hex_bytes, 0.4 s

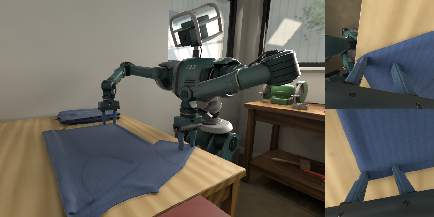R -306 284 1059, 0 100 0, -81 0 -59, 50. L 101 285 715, -1 100 0, -81 -1 -58, 51. Base. Camera 1101, 0 19 98, 100 -1 0

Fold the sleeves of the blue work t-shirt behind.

8018038478008008008AB7FD8018398008008008A6800800800
